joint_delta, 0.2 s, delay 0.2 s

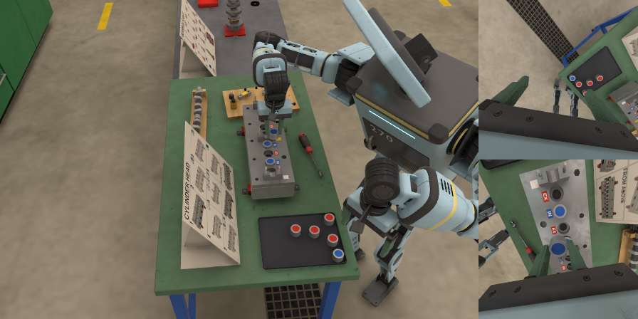R joints 125 73 -83 132 -78 99 5, 367 -315 210, 1 0 -100, 82 -57 1, 34. L joints 130 33 -73 80 -83 115 -130, 550 212 338, 0 0 -100, 0 -100 0, 110. Torso joints 407. Base. Camera 1130 494 1229, -41 -55 -72, -78 63 -4

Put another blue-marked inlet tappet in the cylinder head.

R470677514516478508337467 L500500500499499500499500 B500500500
